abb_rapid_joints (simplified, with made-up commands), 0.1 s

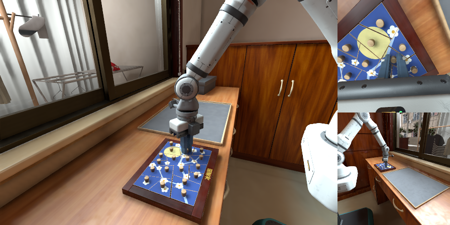R joints -25 37 112 0 32 45, 510 206 37, -1 0 -100, -36 -93 0, 11. Torso joints 485. Camera 289 633 369, 53 -76 -37, -83 -56 -3
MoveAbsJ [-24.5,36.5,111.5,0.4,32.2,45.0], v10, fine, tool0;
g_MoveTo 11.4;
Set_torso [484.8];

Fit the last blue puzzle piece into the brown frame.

g_MoveTo 24.7;
